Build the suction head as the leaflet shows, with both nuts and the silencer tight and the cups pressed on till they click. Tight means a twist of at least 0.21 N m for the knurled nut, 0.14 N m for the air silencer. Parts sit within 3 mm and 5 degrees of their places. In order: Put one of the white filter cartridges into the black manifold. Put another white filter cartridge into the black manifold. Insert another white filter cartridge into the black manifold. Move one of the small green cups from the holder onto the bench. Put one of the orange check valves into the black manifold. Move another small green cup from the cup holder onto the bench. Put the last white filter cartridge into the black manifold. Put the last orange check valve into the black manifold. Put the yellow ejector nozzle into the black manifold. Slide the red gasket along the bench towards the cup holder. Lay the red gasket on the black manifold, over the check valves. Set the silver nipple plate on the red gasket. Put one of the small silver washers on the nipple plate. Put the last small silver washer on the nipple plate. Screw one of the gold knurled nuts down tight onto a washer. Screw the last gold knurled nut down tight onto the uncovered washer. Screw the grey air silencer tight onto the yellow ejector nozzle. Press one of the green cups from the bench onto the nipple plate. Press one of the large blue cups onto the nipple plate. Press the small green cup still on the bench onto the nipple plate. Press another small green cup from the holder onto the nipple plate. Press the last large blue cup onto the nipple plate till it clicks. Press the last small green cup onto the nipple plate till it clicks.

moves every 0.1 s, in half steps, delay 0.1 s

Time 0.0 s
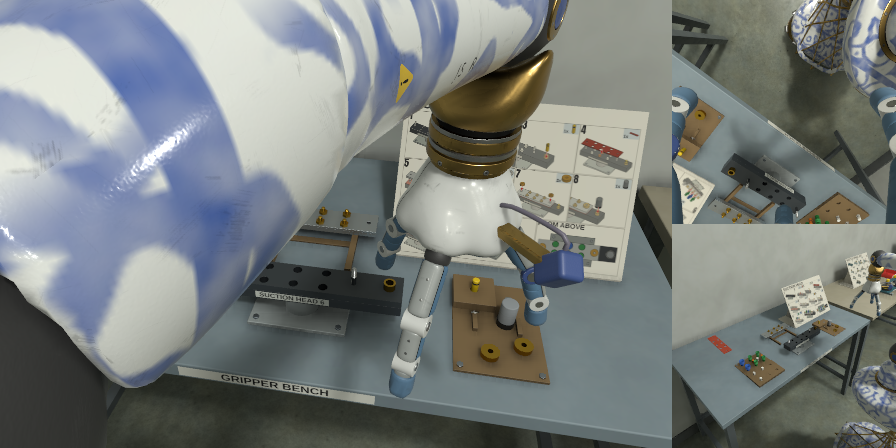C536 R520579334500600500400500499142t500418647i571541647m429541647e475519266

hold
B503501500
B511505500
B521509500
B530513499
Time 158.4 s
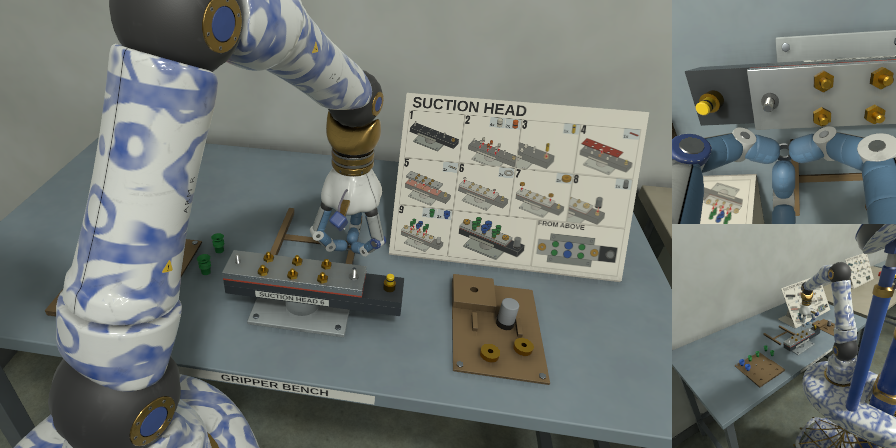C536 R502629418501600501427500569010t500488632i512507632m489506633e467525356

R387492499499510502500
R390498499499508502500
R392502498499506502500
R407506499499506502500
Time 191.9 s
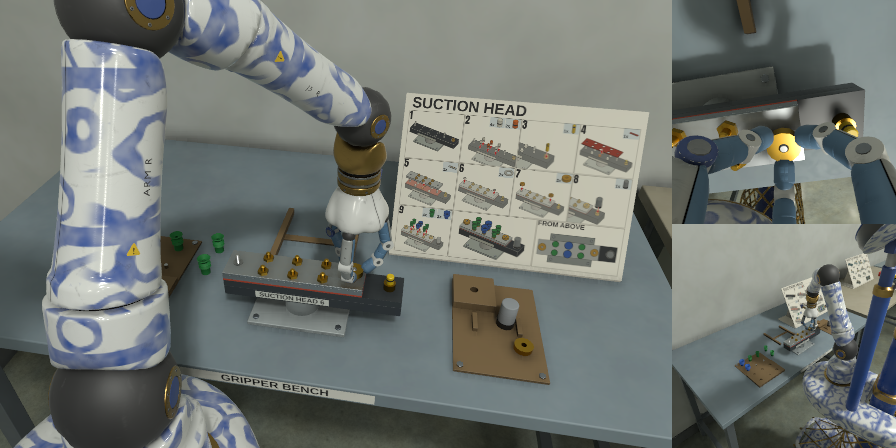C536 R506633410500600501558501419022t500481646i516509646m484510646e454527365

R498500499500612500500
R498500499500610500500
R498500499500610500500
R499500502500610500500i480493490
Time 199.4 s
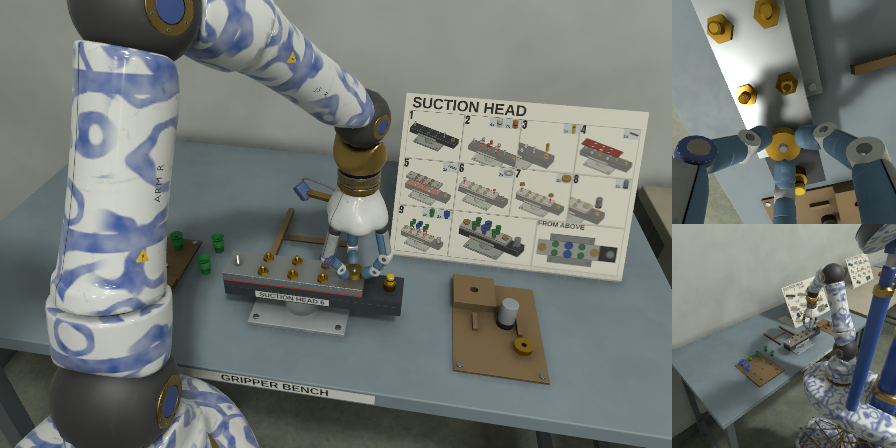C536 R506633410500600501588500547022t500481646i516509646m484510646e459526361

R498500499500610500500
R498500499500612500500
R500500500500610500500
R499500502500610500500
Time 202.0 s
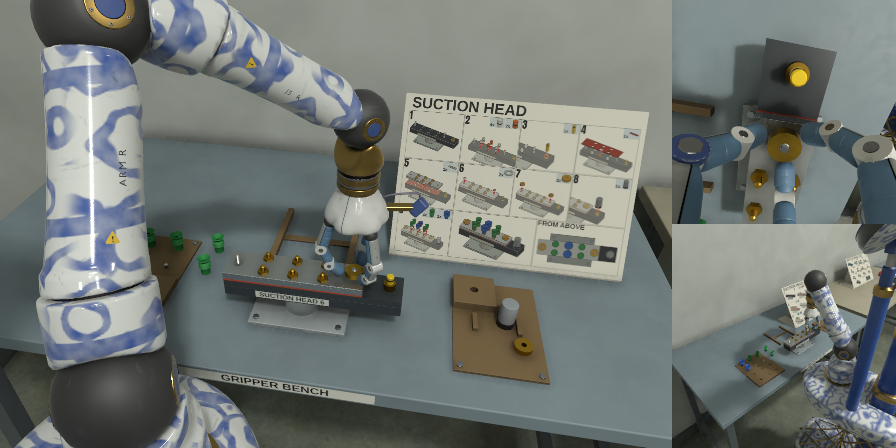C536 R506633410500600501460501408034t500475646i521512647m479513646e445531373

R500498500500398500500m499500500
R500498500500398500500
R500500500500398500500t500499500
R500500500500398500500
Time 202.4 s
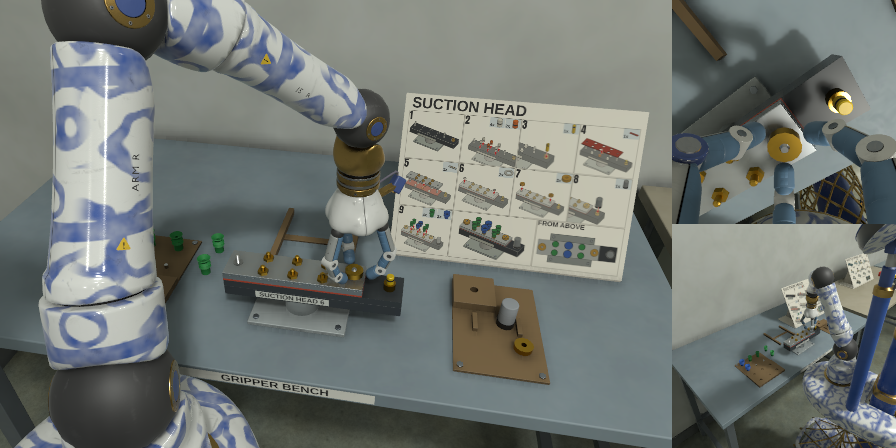C536 R506633410500600501526501403036t500474646i523513647m478513646e451528368

R500500500500398500500
R500498500500398500500
R500500500500398500500
R500500500499398502500
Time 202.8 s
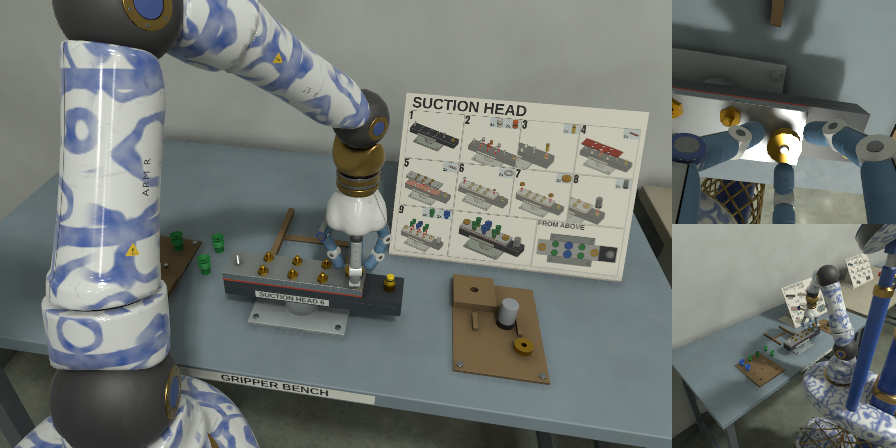C536 R506633410500600501590500457037t500473646i523514647m477513647e455527364

R500500500499398502500
R500500500500396500500
R501498498500398500500
R500498500500398500500
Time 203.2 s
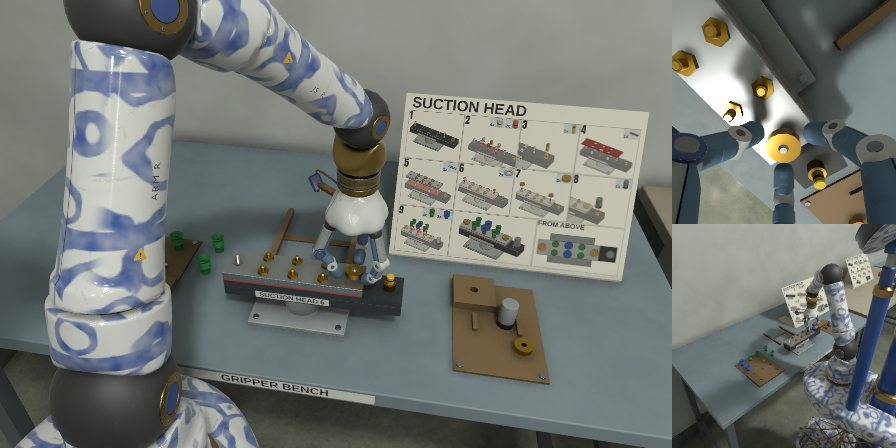C536 R506633410500600500595500532037t500473646i523514647m477513647e458526362

R500500500500398500500
R500500500500398500500
R500500500499398502500
R500500500499398502500
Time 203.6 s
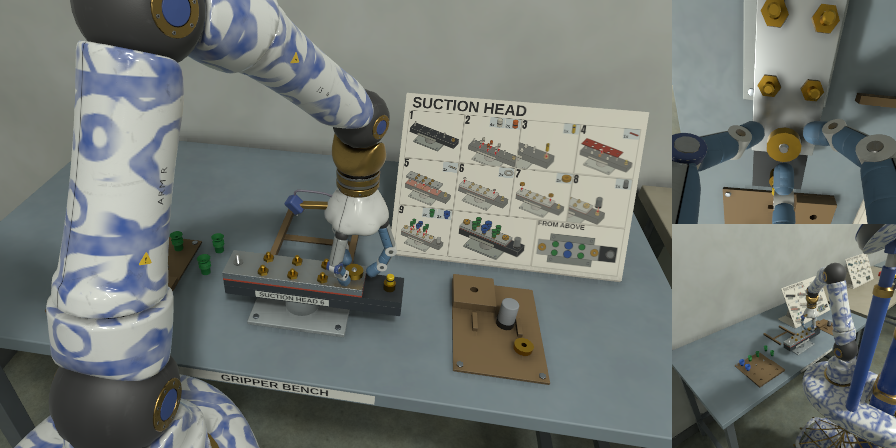C536 R506633410500600501546499589037t500473646i523514647m477513647e460525360

R500500500500398500500
R500498500502396501500
R500498500500396500500
R502500501500398500500
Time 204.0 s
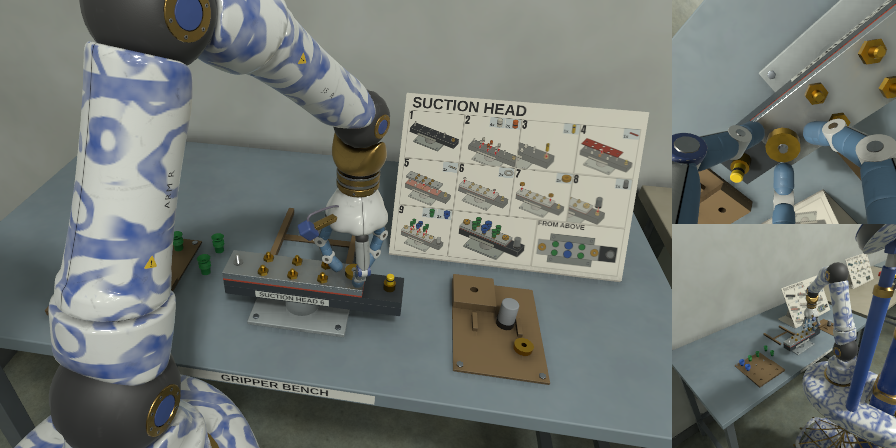C536 R506633410500600501472499596037t500473646i523514647m477513647e463525358

R500500500500406500500
R500500500500440500500
R500500500500478500500
hold
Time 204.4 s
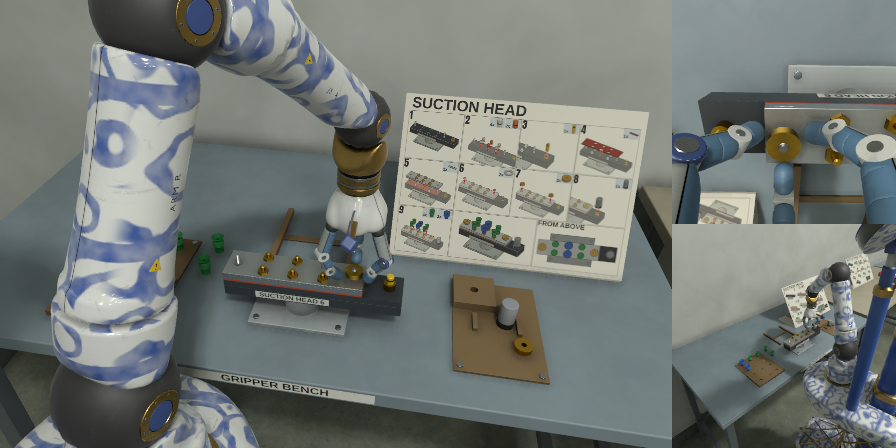C536 R506633410500600500420500561037t500473646i523514647m477513647e465525357

hold
Rt500502500i497498500m502499500
Rt500504500i496497500m504498500
Ri495497500
Rt500504500i495497500m504498500
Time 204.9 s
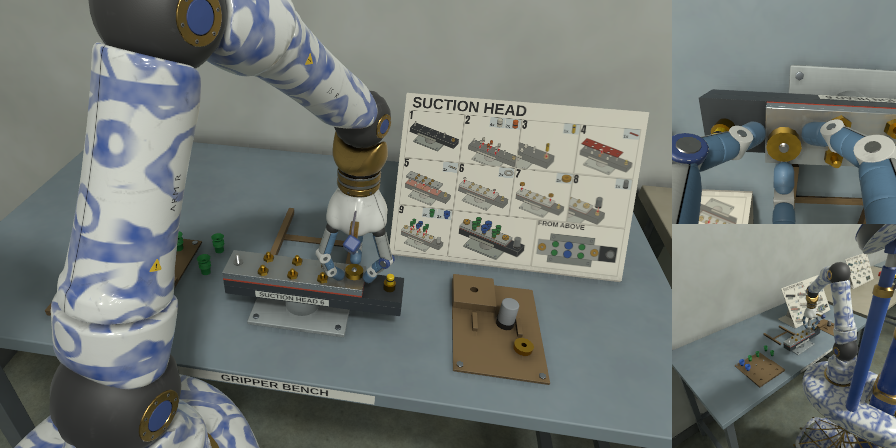C536 R506633410500600500420500559033t500475646i521512647m479512647e465525357

Rt500504500i495497500m504498500
Rt500504500i499499499m504498500
Rt500499500i500500499m504497500
R500500500500506500500t500503499i493496497m505497498
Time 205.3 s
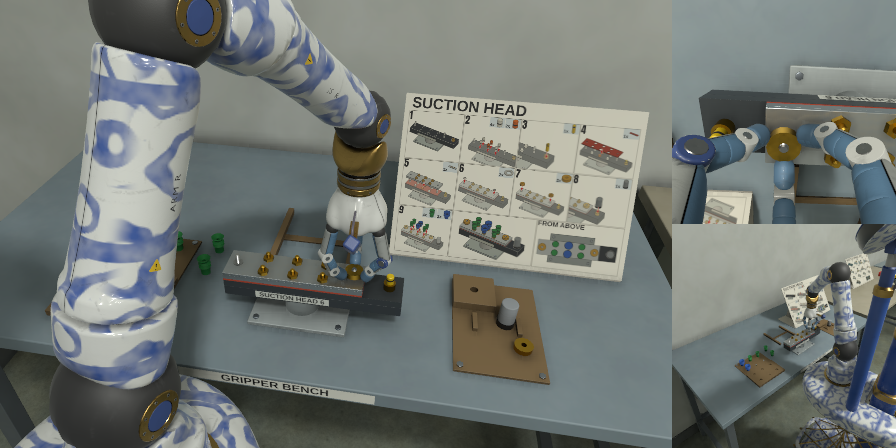C536 R506633410500600500420500559025t500479647i518510647m483510647e465525357

R500500500500540500500t500509496i485491493m511493494
R500500500500578500500t500512495i483490492m514492492
R500500500500596500500t500512494i483491491m514491491
R500498500500598500500t500513494i481492490m516490490
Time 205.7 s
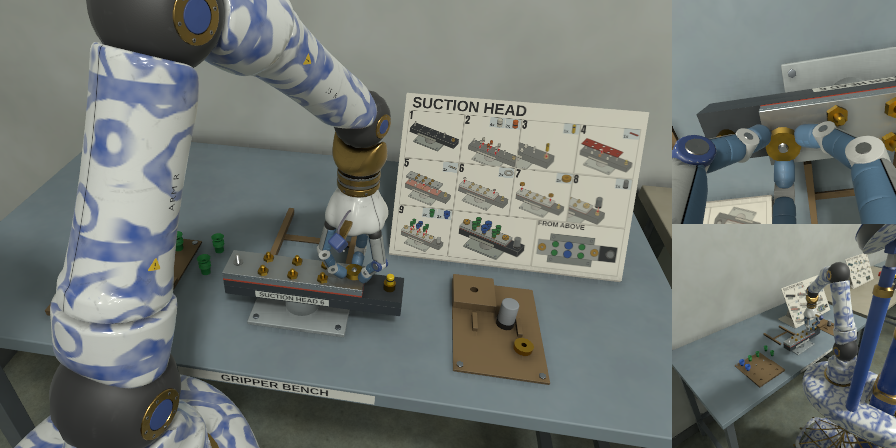C536 R506633410500600500440500580023t500479646i517508646m484510646e464525357

R500498500500600500500t500515493i479491489m517489489e485500511
R500498500500600500500t500515493i478491488m518488489
R500498500500600500500
R500498500500594500500
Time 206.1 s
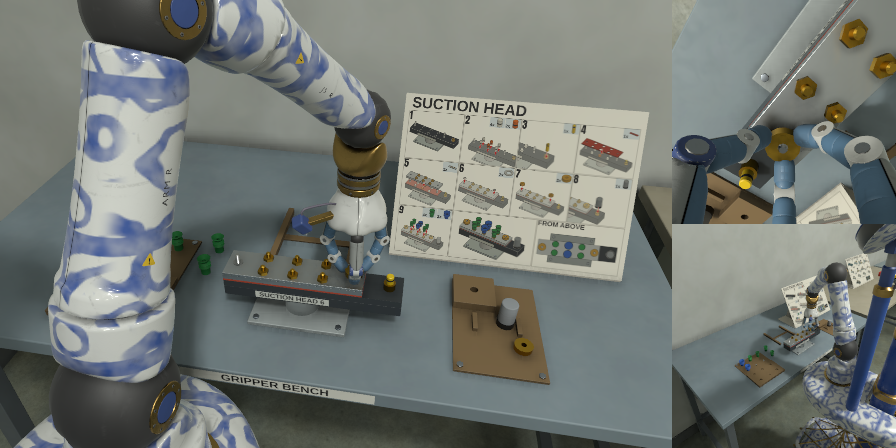C536 R506633410500600501510500600022t500480646i517508646m484509646e461525360

R500498500500574500500
R498498499500554500500t500513495i481493491m515489491
R498498499500544500500t500511495i483495492m513490492
R500498500500542500500t500512494i480494490m515488490
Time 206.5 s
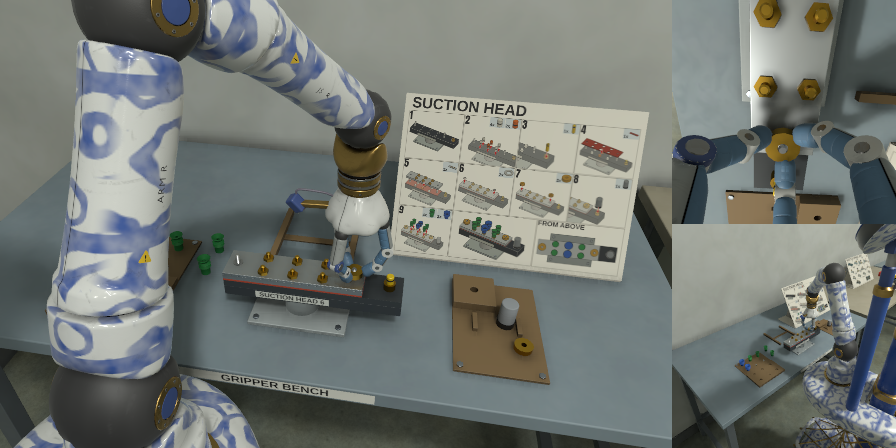C536 R506633410500600501561500579022t500481646i517507646m485510646e460525361

R500498500500540500500t500513494i478493489m517486489
R500498500500540500500t500514493i477494488m518485488
R500498500500542500500m517484488
R500498500500542500500i476495488
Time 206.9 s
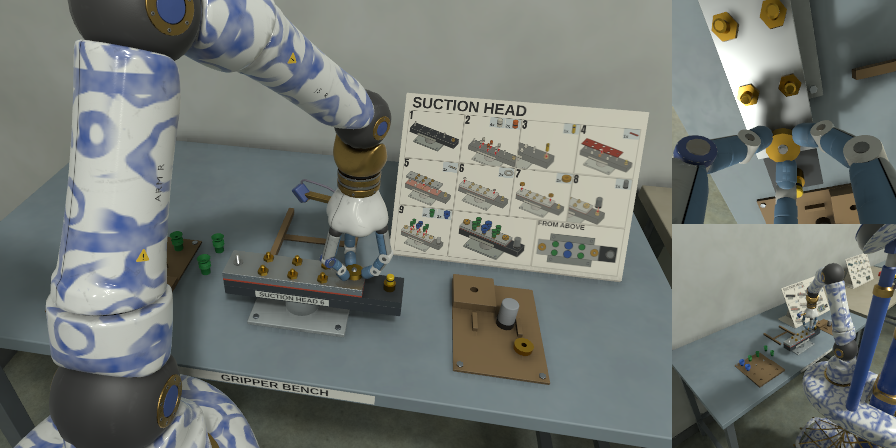C536 R506633410500600501582500557022t500481646i517506646m485511646e459526362

R498498499500542500500
R498498499500540500500
R500500497500530500500i475497488m516482488
R501500498498520499500m515480488
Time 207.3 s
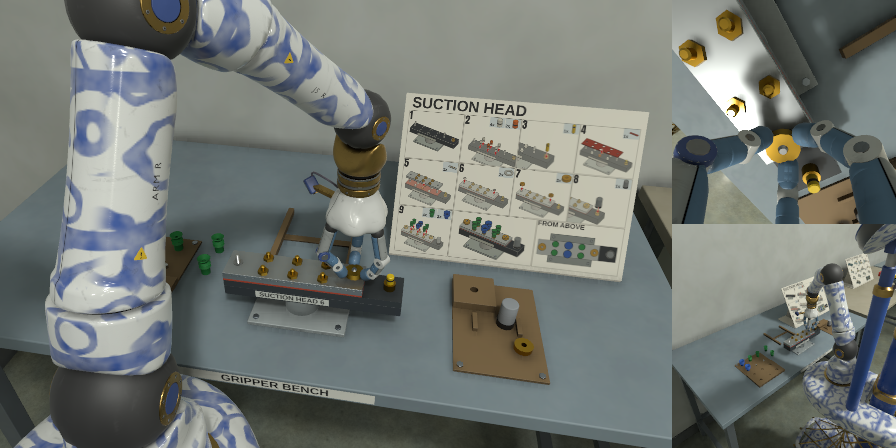C536 R506633410500600501595500530022t500481645i517506646m486513646e458526362

R500498500498514499500
R498498499500514500500i478494488m513479488
R498498499500514500500
R498498499500514500500
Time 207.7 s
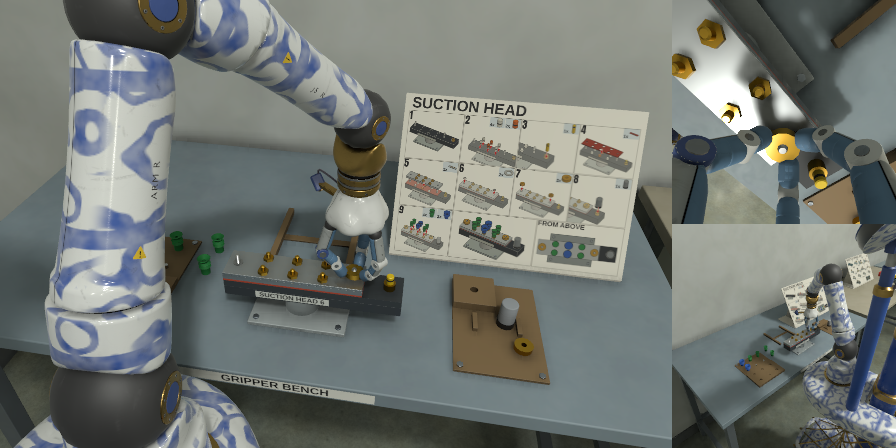C536 R506633410500600501598500518021t500481646i514510646m487513646e457526363

R498498499500516500500
R498498499500516500500i480492489m512478488
R498500499500514500500
R498500499500514500500
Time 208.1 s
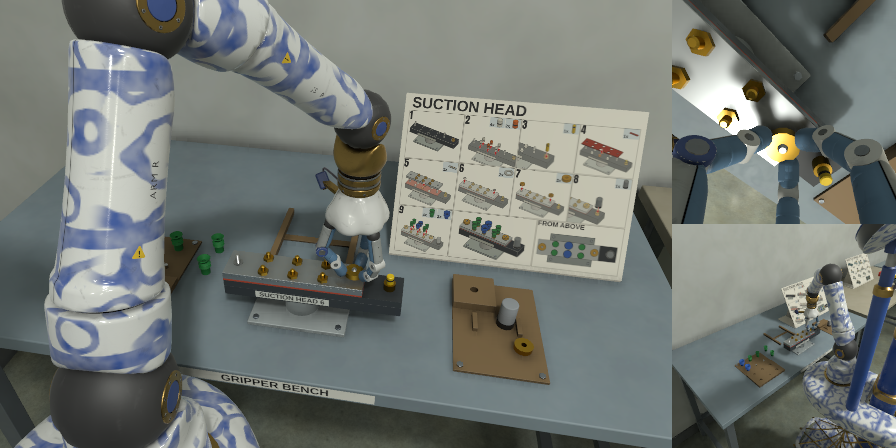C536 R506633410500600501600500508021t500480646i514510646m487512646e457526363

R497498500500516500500m511477488
R497498500500516500500
R497498500500516500500
R498498499500516500500m511476487
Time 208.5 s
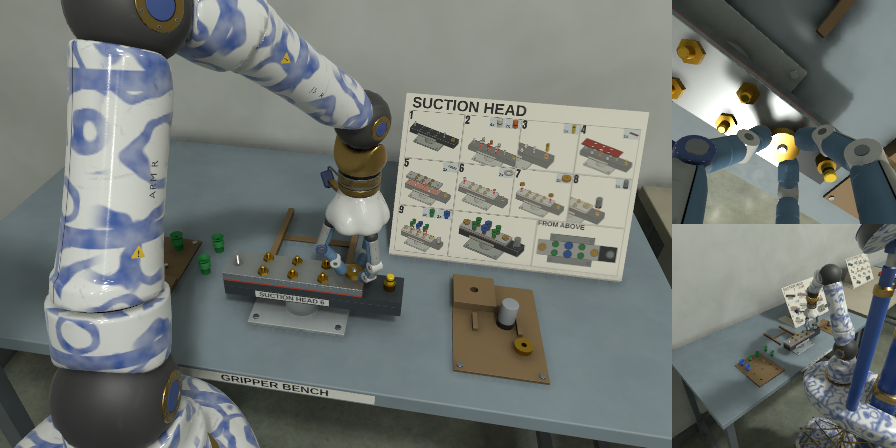C536 R507633410500600501600500498021t500480646i514510646m487512646e457526363

R500500500500496500500
hold
hold
hold
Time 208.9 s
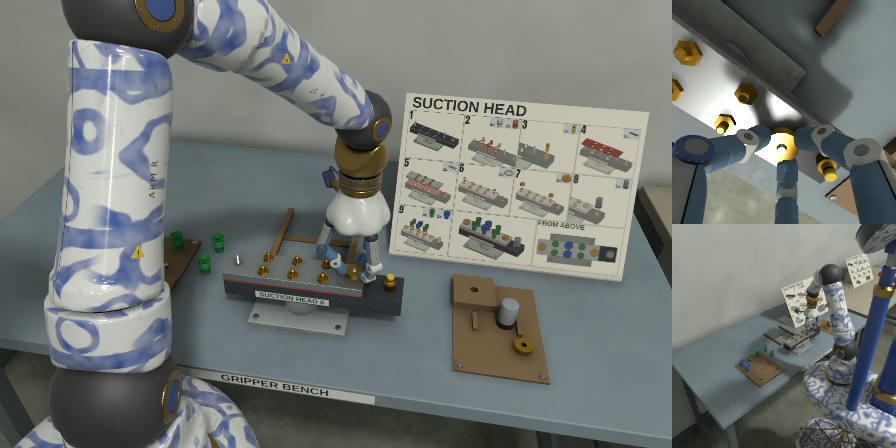C536 R507634410500600501600500497021t500479646i514509646m486511645e457526363

Rt501516493i481493490m511477488
Rt500511496i487496494m509486493
Rt500503499i497499499m502496499
R497500500500502500500t500499500i501500500m499500500
Rt500499500i501501500m498500500
R498498499t500498500i501501500
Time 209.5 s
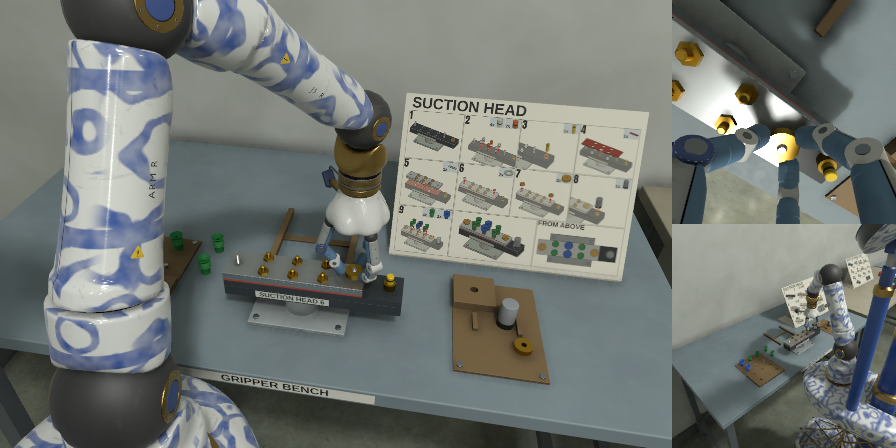C536 R507633410500600501600500497024t500478646i516510647m485514646e457526363

R498494499t500497500i501501500m498499500
R500488500t500496499i503502499m496500499
R500480500t500498500
R506472499500494500500i503502500m496501500
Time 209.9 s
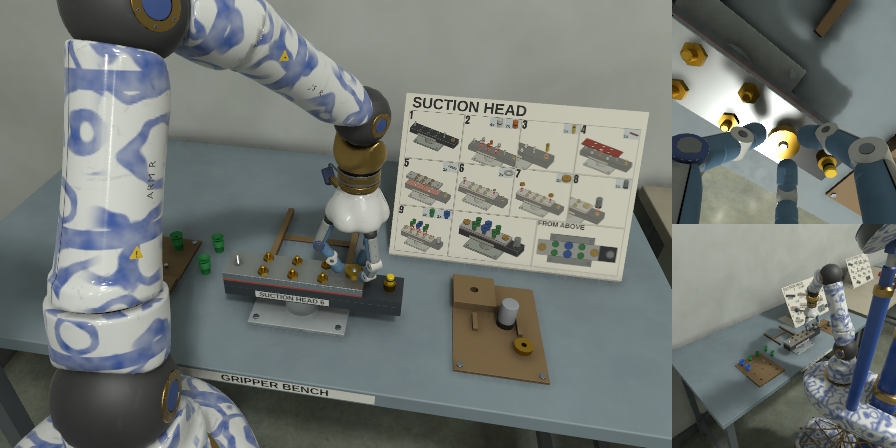C536 R506632410500600501600500497030t500475646i518511646m482513646e456526363

R525466493500480500500i504502501
R548470485500466500500m497500501
R574484480500450500500t500499500
R593500474498436499500
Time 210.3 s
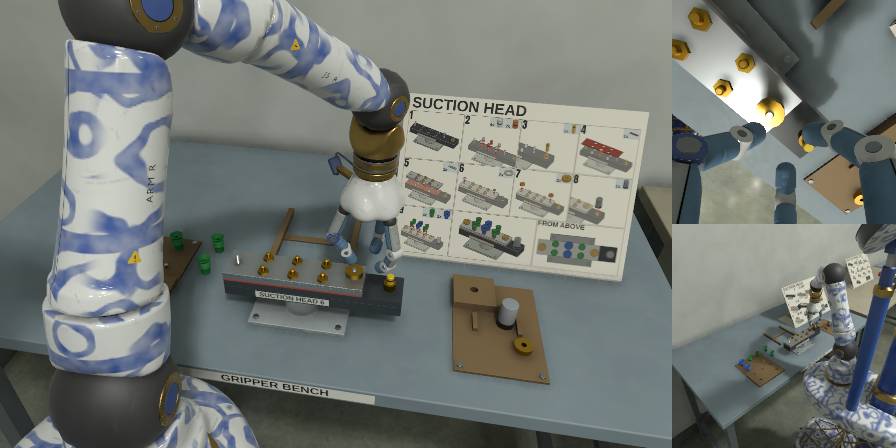C536 R513625408500600501599500515035t500474646i522513647m479514646e458525360

R600514471498424499500i501500500
R601520470500416500500m499500500
R601524470500414500500
R601530470501412498500
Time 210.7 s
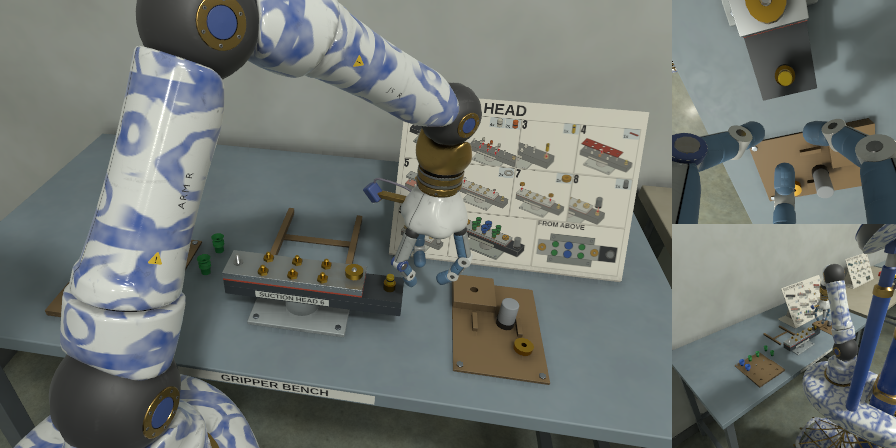C536 R535628401499600500575500566037t500474646i523513647m478513646e470529365

R598534470501412498500
R596538471500416497500
R594542472500422497500
R588544475501434498500
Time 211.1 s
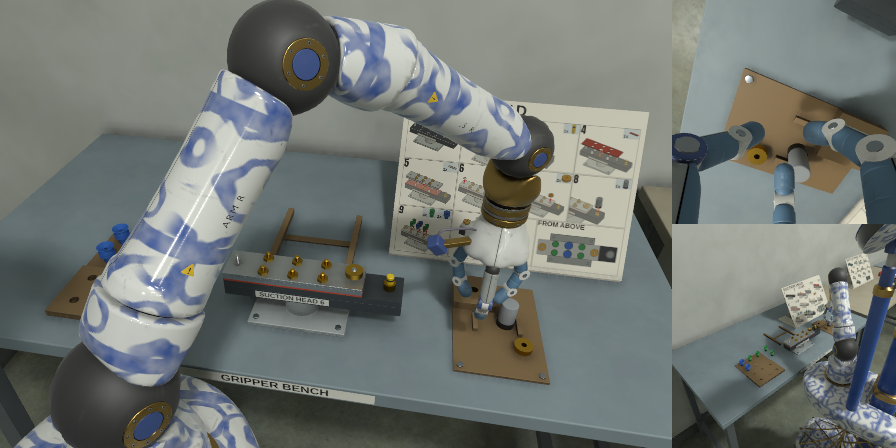C536 R556636395499600500521500598037t500474646i523513647m477514646e487537366

R573544479501448498500
R553540484501460498500
R530534492501476498500
R515526496500488497500
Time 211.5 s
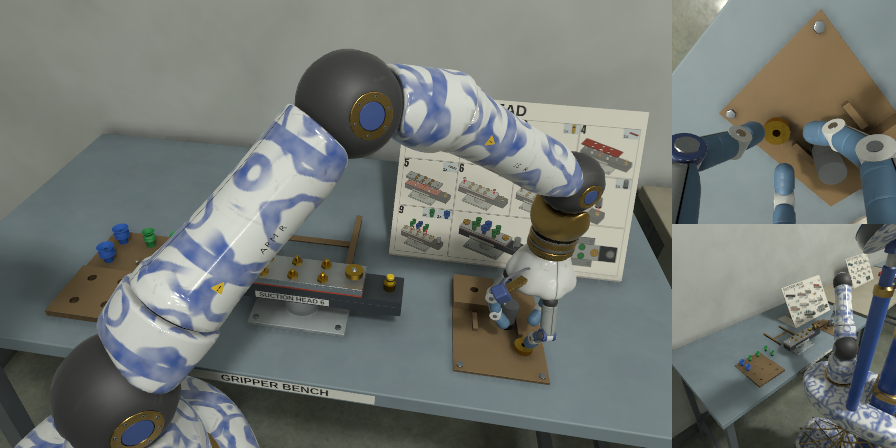C536 R570645390499600500485500599037t500474646i523513647m477514646e501547365

R506512499
R502504501
hold
hold
R500508500502500501500
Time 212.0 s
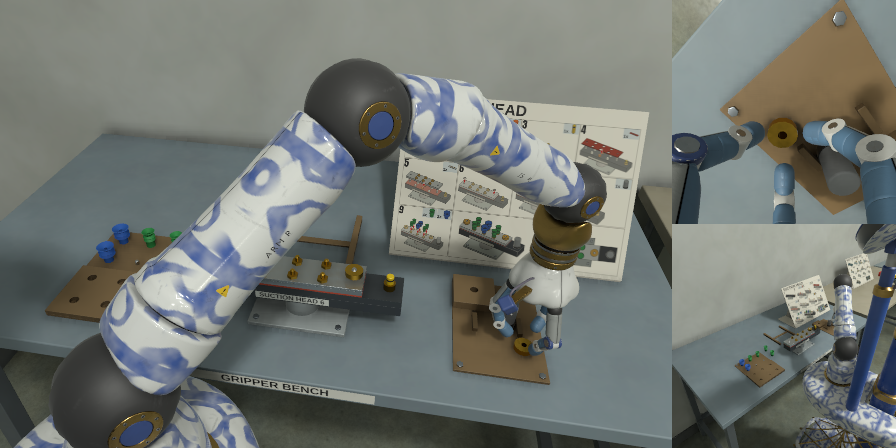C536 R572648390500600500482500598037t500474646i523513647m477514646e503550365

R501518498
R503522500503500500500
R500522500
R500518500
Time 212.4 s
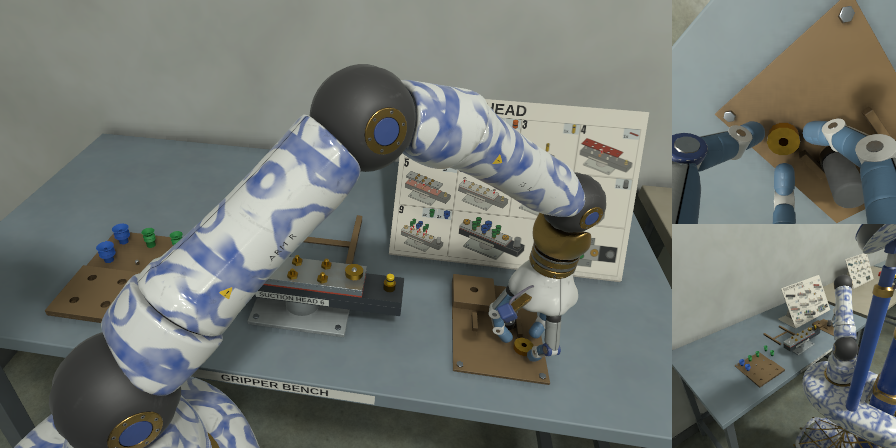C536 R572651390500600501482499598037t500474646i523513647m477514646e504551365

R499512502
hold
R500500500
hold
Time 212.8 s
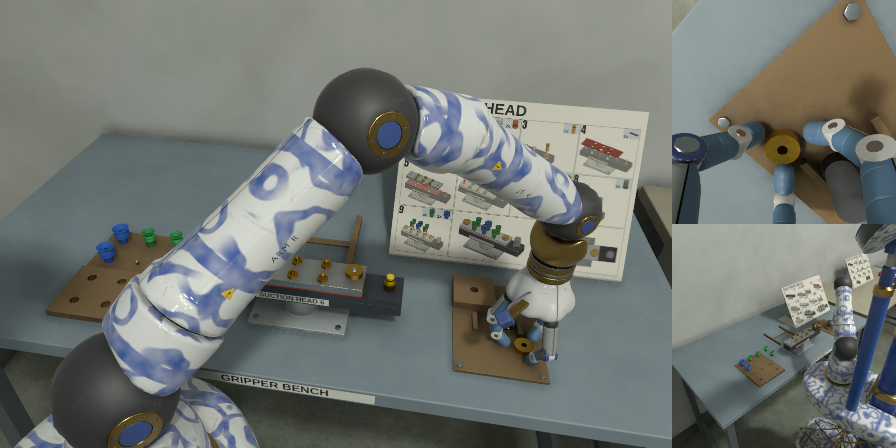C536 R572654390500600502482499598037t500474646i523513647m477514646e505552365

hold
Rt500502500i497498500m502499500
Rt500504500i495497500m504497500
hold
Rt500504500i495497500m504497500
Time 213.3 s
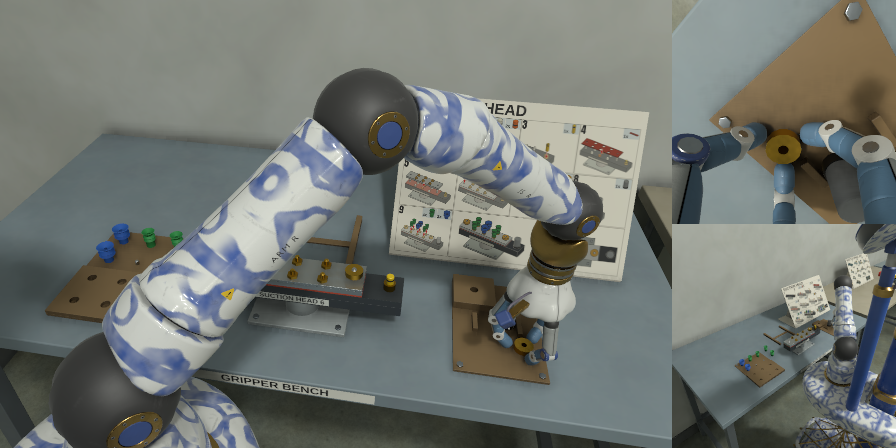C536 R572654390500600502482499598031t500476646i520511647m480512646e505552365

Rt500504500i495497500m504498500
R500498500t500504500i495497499m504498500
R500492500t500501500i498499499m501499499
R499482502500498500500t500505498i492495496m507496496
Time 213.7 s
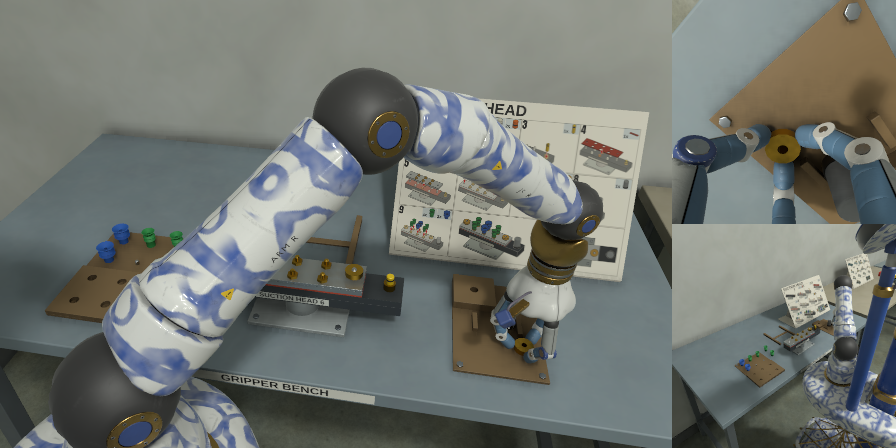C536 R572653390500600502482499598025t500479647i517510647m482510647e505552365

R490462503500488500500t500510495i486492492m514492492
R479444505500478500500t500513494i483490490m516491491
R456434510500466500500m515492492
R432434515500456500500
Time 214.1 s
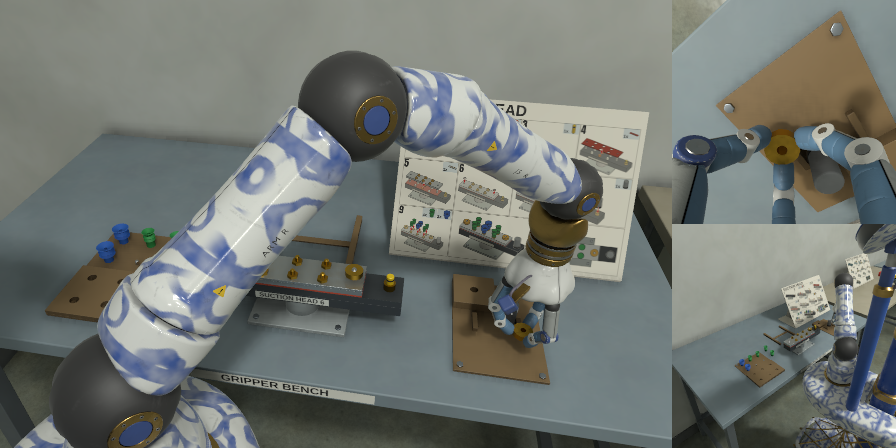C536 R569644391500600502471499596022t500480646i515509646m483509645e502547364

R413442521499448502500i485490492
R402452523499440502500
R398462525499438502500
R395468525499438502500
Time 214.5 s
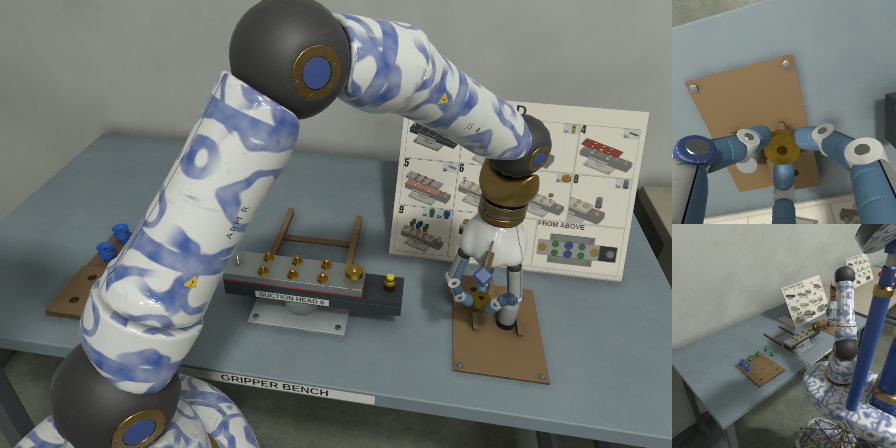C536 R550633396501600502436499577022t500480646i515509646m483510645e488535359

R394474524499438502500
R392478525499438502500
R391482524499436502500
R391484524499438502500
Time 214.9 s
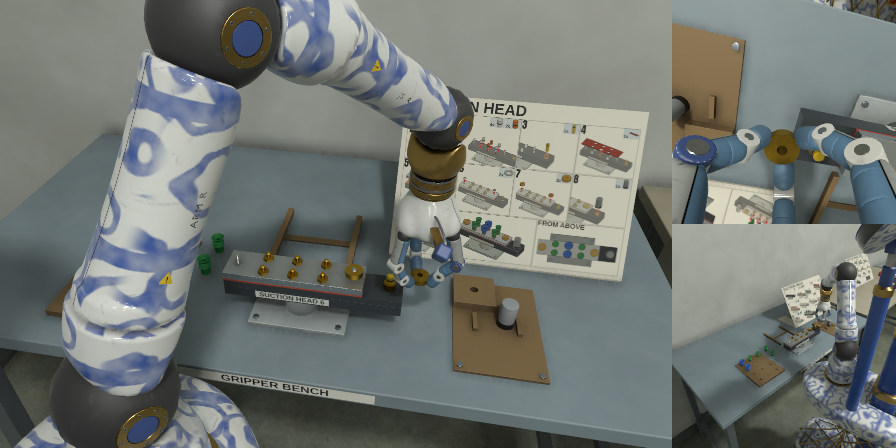C536 R527627401500600501408500540022t500480646i515509646m483510645e475527353

R392486525499438502500
R392490525499438502500
R392494525499438502500
R391494524499438502500
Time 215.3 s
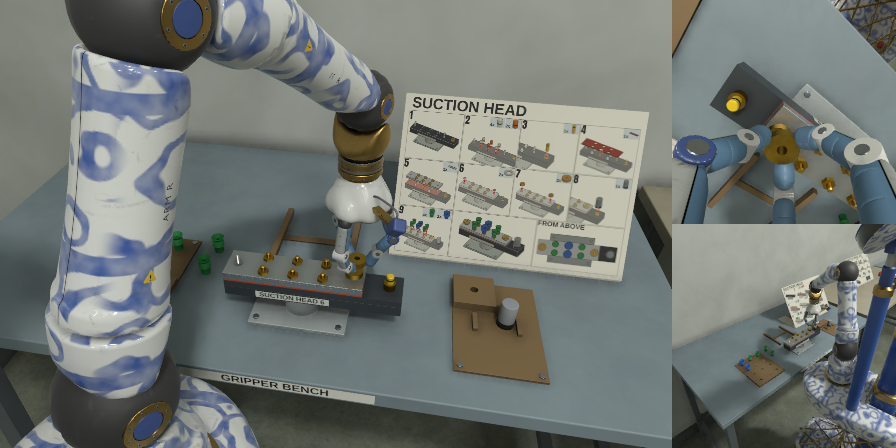C536 R504625407501600500400501495022t500480646i515509646m483510645e465522349

R390496526500438503500
R392498525500440503500t500512494i486490491m514491493
R394502527499446502500
R397504526499452502500
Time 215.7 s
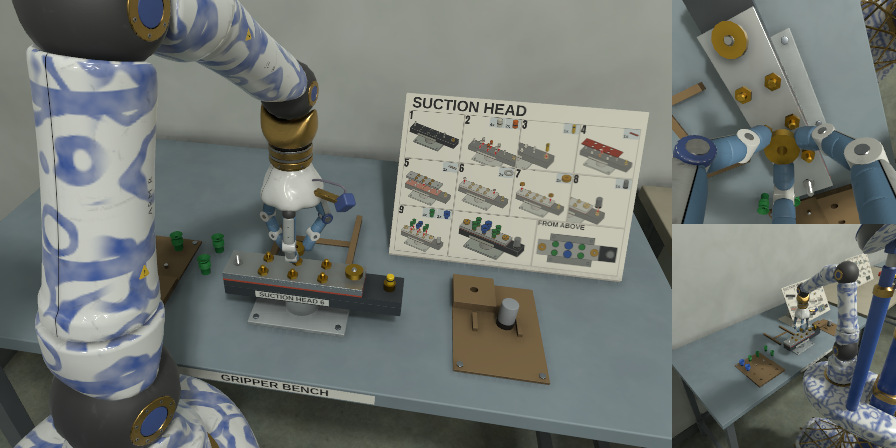C536 R480624412500600500413500451022t500480646i515509646m483509645e458521346

R410508521500460503500
R428510517502470501500
R452510512502482501500
R471510506500492503500
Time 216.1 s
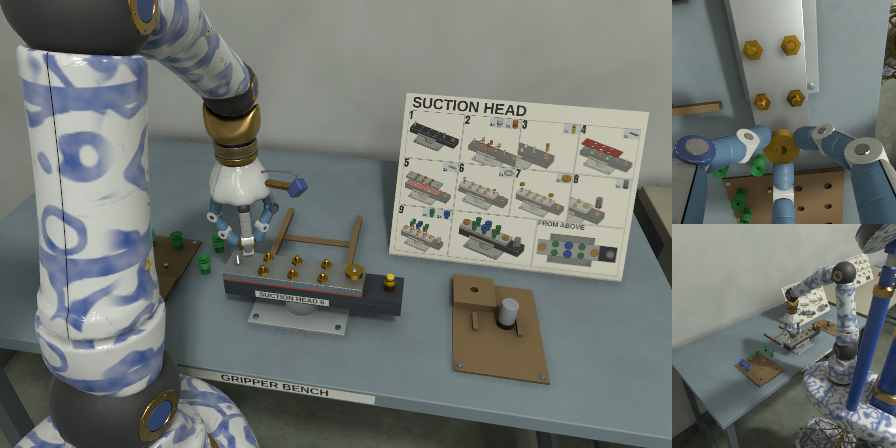C536 R463626417501600500429501430022t500480646i515509646m483509646e455521348

R485508504
R493504502
R497500500500500500500
hold
